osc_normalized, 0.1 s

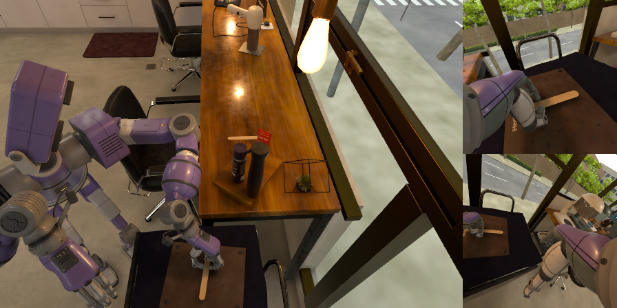R 540 -75 217, 0 0 -100, 100 0 0, 96, tips 15 -12 123, 21 106 124, 4 106 125, -13 107 122. L 652 155 -16, 25 -34 -91, -80 -60 0, 6, tips 18 -32 107, 19 -60 108, 6 -45 64, -10 -43 57. Camera 887 -27 891, -42 50 -76, 75 66 2

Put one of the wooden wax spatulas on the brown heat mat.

[0.000, 0.000, 0.000, 0.000, 0.000, 0.000, -1.00, 0.000, 0.000, 0.000, 0.000, 0.000, 0.000, 0.000, 0.000, 0.000, 0.000, 0.000, 0.000, 0.002, 0.000, -0.015, 0.000, 0.000, 0.000, 0.95, 0.000, 0.000, 0.000, 0.000, 0.000, 0.000, 0.000, 0.000, 0.000, 0.000, 0.000, 0.000]
